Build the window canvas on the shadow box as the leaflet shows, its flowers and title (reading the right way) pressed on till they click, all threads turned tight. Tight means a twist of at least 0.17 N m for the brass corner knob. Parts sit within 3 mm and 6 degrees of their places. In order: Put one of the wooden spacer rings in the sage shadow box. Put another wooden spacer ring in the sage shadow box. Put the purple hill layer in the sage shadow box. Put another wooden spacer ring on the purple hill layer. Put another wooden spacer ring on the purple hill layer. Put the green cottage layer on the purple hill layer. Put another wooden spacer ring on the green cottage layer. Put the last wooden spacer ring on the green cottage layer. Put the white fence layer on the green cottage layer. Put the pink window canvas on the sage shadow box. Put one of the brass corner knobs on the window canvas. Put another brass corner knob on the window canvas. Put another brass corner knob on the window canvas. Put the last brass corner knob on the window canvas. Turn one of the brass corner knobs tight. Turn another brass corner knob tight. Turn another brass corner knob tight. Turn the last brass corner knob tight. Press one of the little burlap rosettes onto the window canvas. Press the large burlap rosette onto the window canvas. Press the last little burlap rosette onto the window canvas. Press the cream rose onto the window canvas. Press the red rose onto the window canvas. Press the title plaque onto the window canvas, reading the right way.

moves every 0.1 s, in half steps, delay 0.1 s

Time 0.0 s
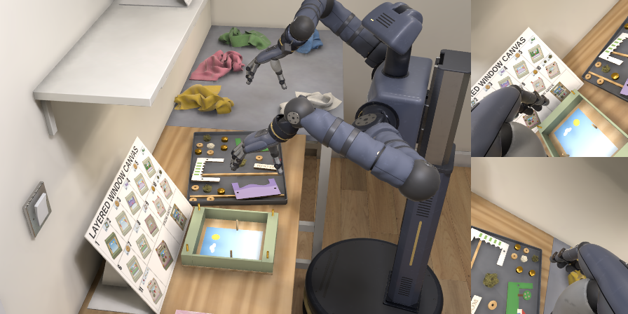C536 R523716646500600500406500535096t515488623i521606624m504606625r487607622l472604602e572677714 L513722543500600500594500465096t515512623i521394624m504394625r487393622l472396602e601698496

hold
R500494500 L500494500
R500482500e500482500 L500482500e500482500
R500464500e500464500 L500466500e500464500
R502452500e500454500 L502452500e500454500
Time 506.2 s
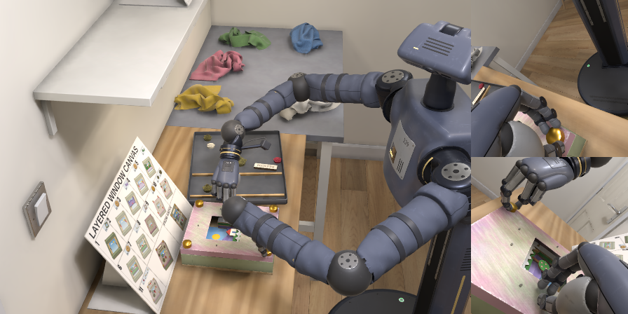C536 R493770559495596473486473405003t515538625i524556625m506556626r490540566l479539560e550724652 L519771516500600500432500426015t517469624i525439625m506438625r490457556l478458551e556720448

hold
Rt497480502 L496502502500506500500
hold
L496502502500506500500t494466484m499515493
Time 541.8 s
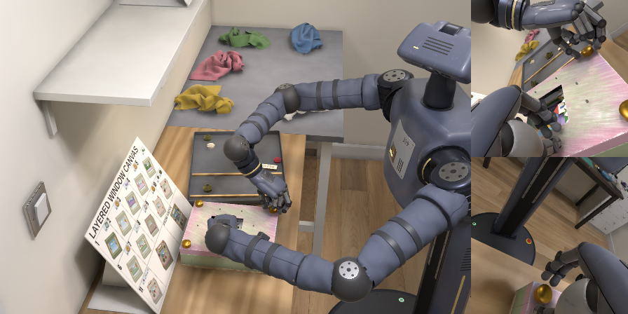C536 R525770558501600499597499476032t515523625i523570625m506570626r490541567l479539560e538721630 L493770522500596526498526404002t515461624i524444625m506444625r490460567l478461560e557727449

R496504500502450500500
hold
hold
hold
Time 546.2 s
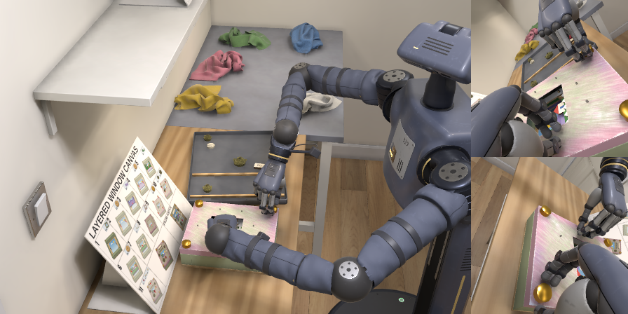C536 R524770558500600500457500410032t514523624i524570625m506570625r490541563l479539557e552717658 L493770522500596526498526404003t515462623i524444625m506444625r490460567l478461560e557727449

R496502500500434498500r500500502l500500502
R496500500500430498500r500500502
R496502498500424500500
R496504498500416500500r500499501
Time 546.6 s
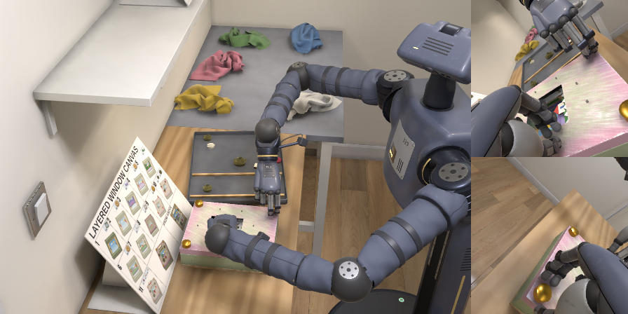C536 R524770558500600500507500400032t514523624i524570625m506570625r490541565l478539559e550715656 L493770522500596526498526404003t515462624i524444625m506444625r490460567l478461560e557727449

R496504498500408500500
R496502498500400498500
R496502498500396498500e458500417
R498504498500394500500 Lt498518504
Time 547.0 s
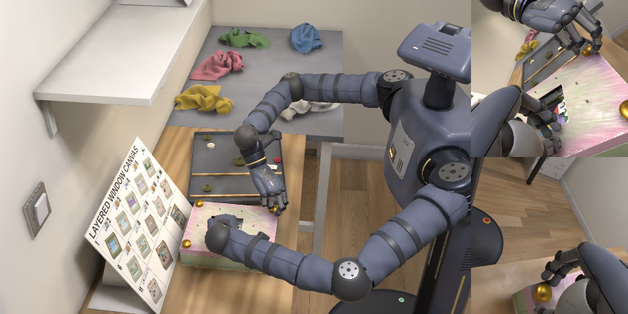C536 R524770558500600499568499427032t514523624i524570625m506570625r490540566l478539559e543719644 L493770522500596526498526404003t515462624i524444625m506444625r490460567l478461560e557727449

R498504498502396500500
R496506500502404500500e472488418
R494504502502416500500
R494504502502448500500
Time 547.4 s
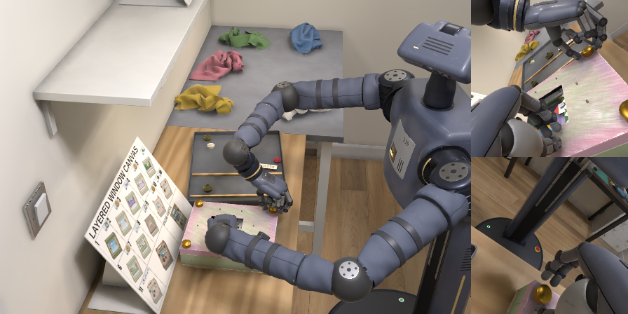C536 R525770558501600499600499491032t514523624i524570625m506570625r490540566l478539559e536718626 L493770522500596526498526404002t515461625i524444625m506444625r490460567l478461560e557727449

hold
Lt498519502
hold
Rt501503501i500498501m500496500 Lt498519502
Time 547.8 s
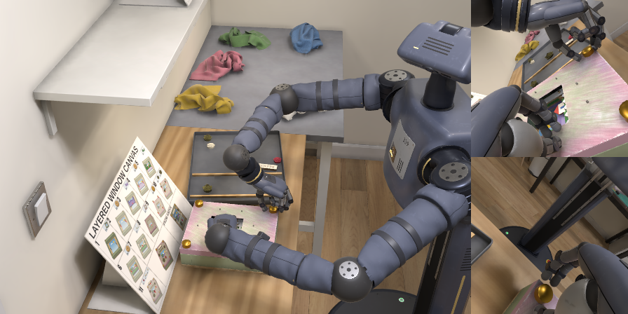C536 R525771558501600500600499506032t514523624i524570625m506570625r490540566l478539559e535717621 L493770522500596526498526404002t515461625i524444625m506444625r490460567l478461560e557727449

Rt501504501i500491501m500495500
Rt500505500i500496500m500495500 Lt498519503
Rt500506500i500494500m500495500
Rt500503499i500497499m500499499
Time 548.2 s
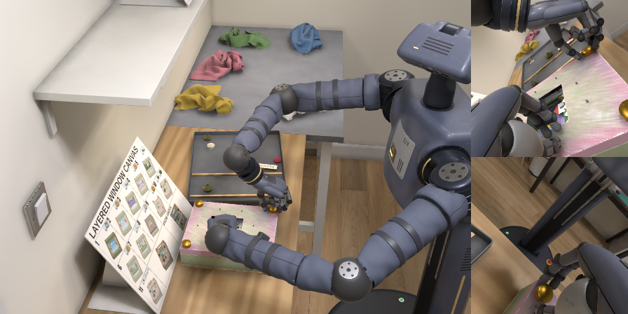C536 R525771558501600500600499506023t515527625i524564626m506565625r490540566l478539559e535717621 L493770522500596526498526404003t515461624i524444625m506444625r490460567l478461560e557727449

Rt501506499i499495499m500498499r500500499l500500499
R496504498500502500500t501510497i499494498m500497498r500500497l501500497 Lt498519503
R496504498500504500500i499495499
R496502500500510500500t500506498i499496499r500500497
R496502500500536500500r500500497l500500498
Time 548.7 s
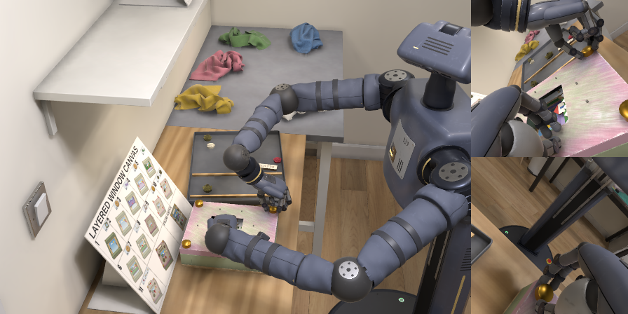C536 R524771558500600500600500505018t515530624i524563625m506564625r490540564l479539557e535717621 L493770522500596526498526404003t515462624i524444625m506444625r490460567l478461560e557727449

R496502498500564500500l500500498
R496502498500582500500t501506499m500498500r500500497l500501498e521508568
R496502500498590500500
R496502500498592500500r500501497l500501498e532500583
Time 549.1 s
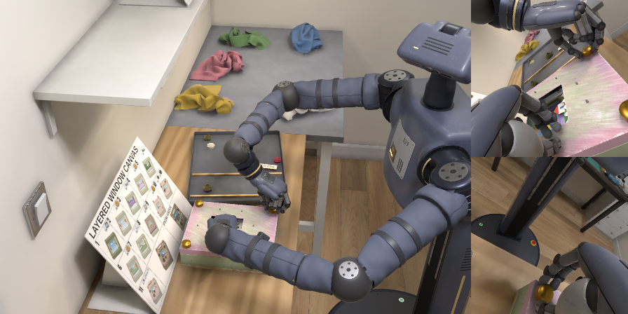C536 R525771558500600501594500465019t514529624i524563626m506563625r490540561l479540555e537718630 L493770522500596526498526404003t515462623i524444625m506444625r490460567l478461560e557727449

R494502500500592498500
R494502498500592498500 Lt498518504
R494502498498592500500m500498499r500501499l500501498
R496502500498586500500e536484561
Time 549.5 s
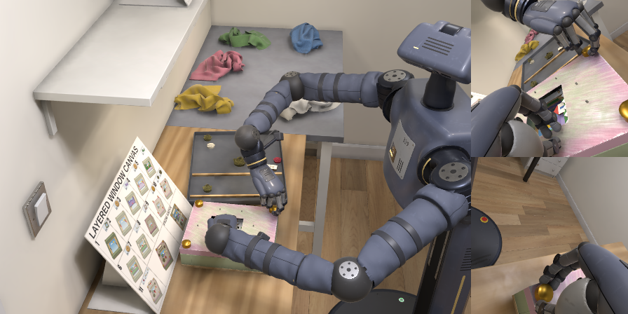C536 R525771558500600501551500414019t515529624i524563626m506564625r490541558l479541553e544718646 L493770522500596526498526404003t515462624i524444625m506444625r490460567l478461560e557727449

R496502500498578500500r499501499
R494502500500570500500t501507498r499501499 Lt499518503
R494502500500564500500
R494502500498560500500
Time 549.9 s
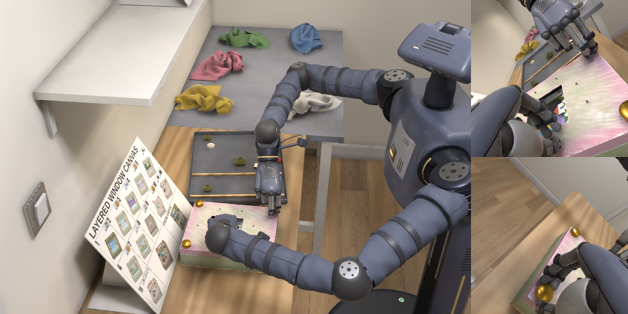C536 R525771558500600500495500400019t515530624i524563626m506564625r490542557l478542551e550715656 L493770522500596526498526404003t515462624i524444625m506444625r490460567l478461560e557727449

R494502500498560498500
R494502500500562498500
R494502500500564500500
R494502500500570500500
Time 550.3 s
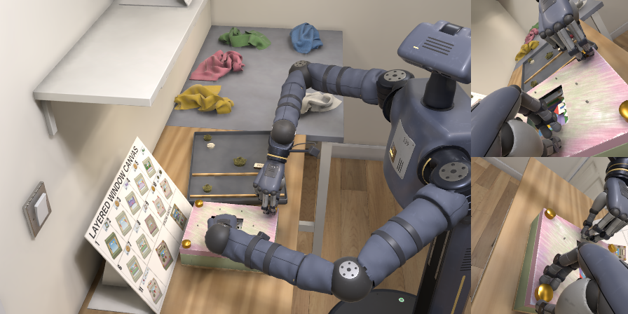C536 R525771558500600499453500412019t515530624i524563626m506564625r490542556l478542551e552716658 L493770522500596526498526404003t515461624i524444625m506444625r490460567l478461560e557727449

R494502500500576500500e482524469
R494502500502576500500i499494498r500501500
R494502500500570500500t501508498m500497499
R494502500500544500500t501507498r500501499
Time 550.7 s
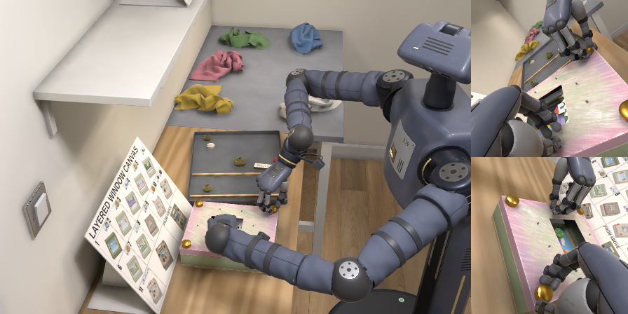C536 R525771558500600500415499448019t515530624i524563626m506564625r490542556l478542551e549721653 L493770522500596526498526404002t515461624i524444625m506444625r490460567l478461560e557727449

Rt501506499i499496499m500499500
Rt501508498m500499499 Lt499520502
Rt501509498i499495499m500498499
Rt501507498i499496499
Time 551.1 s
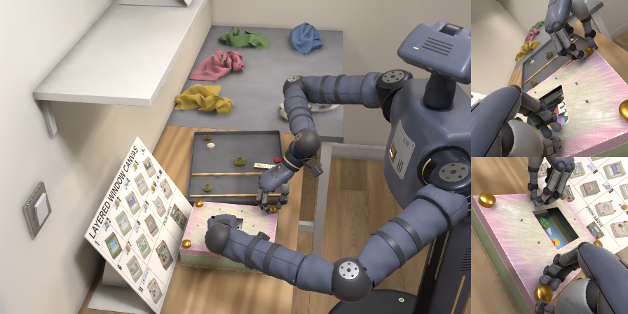C536 R525771558499600499406499466019t515529624i524563625m506563625r490543556l478542551e547724648 L493770522500596526498526404002t515461624i524444625m506444625r490460567l478461560e557727449

R494502500t500502499i500499499m500499500
Rt500499500i500501500m500501501 Lt499519504
R496502500500496498500t500498500i500502500m500503500
R496500500500488498500t500497500i500504500m500504500 Lt499518504
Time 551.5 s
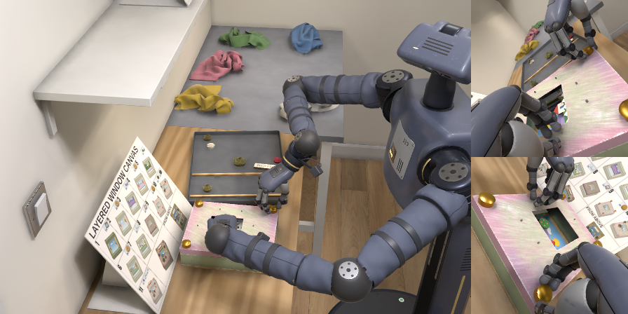C536 R524771558499600500406499465021t515527624i524563625m506563625r490543556l478542551e547724648 L493771522500596526498526404003t515462623i524444625m506444625r490460567l478461560e557727449

R496500498500458500500t500496500i500505500m500505500
R496500498500430500500i500505500m500505500r500498504l500498504 Lt499518504
R498502500500418498500r500499504l500499503e523462546
R498502500500418498500m500502500r500498507l501498506
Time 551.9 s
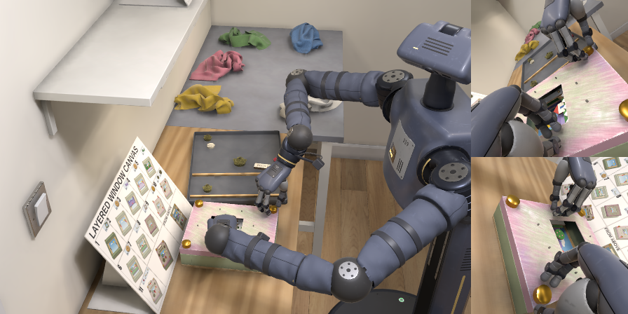C536 R524770558500600500424500435031t515524624i524569625m506569625r490542558l478540553e550721654 L493771522500596526498526404003t515462623i524444625m506444625r490460567l478461560e557727449

R496500500500424500500i500501500 Lt499517504
R496500498498430500500r500499505l500500503
R496502498498432498500r500500502l500500502
R496502500498434498500r500500502l500500502 Lt499518504
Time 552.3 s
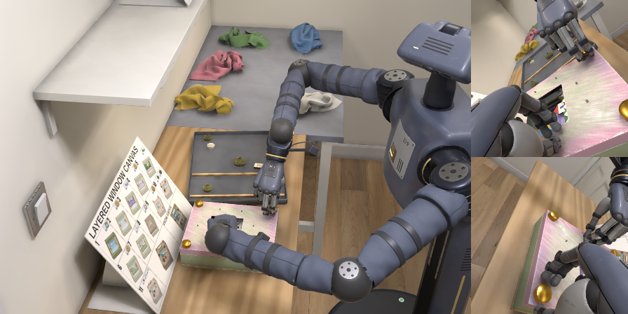C536 R525770558500600500469500405032t515523624i524570625m506570625r490540565l478539558e552714658 L493770522500596526498526404002t515461624i524444625m506444625r490460567l478461560e557727449

R496502500498432500500
R496502500500426500500
R496502498500416500500
R496502498500408498500
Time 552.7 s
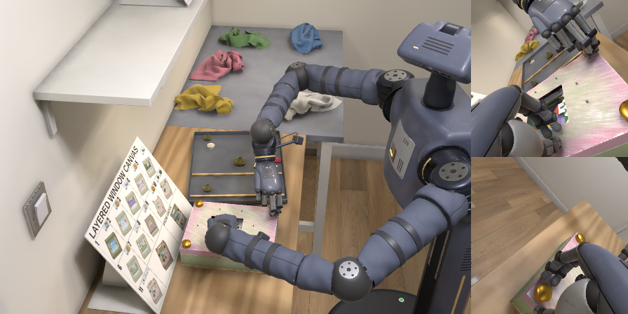C536 R524770558500600500521500402032t515523624i524570625m506570625r490540566l478539559e549715654 L493770522500596526498526404002t515461624i524444625m506444625r490460567l478461560e557727449

R496504498500400498500e461508431
R496502498500396500500
R496502498502394500500
R498506500502396500500e465492409
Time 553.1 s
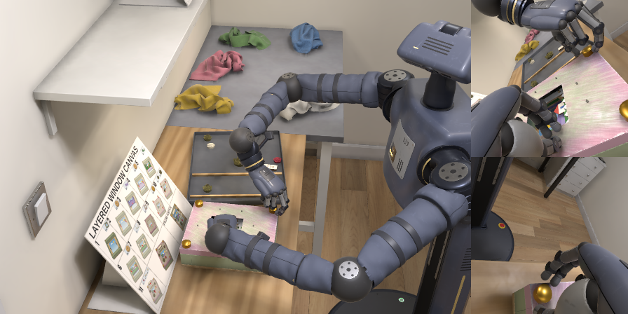C536 R524770558500600499581499441032t515523624i524570625m506570625r490540566l478539559e541717640 L493770522500596526498526404002t515461624i524444625m506444625r490460567l478461560e557727449

R496506500502402500500
R496504500502414500500 Lt499519503
R496504500502448500500
hold
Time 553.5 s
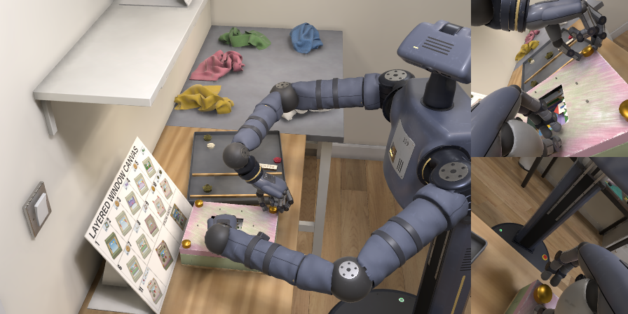C536 R525771558501600499600499503032t515523624i524570625m506570625r490540566l478539559e535716623 L493770522500596526498526404002t515461624i524444625m506444625r490460567l478461560e557727449

hold
R496502500 Lt498520503
Rt500504500i500496500m500497500
Ri500495500m500496500
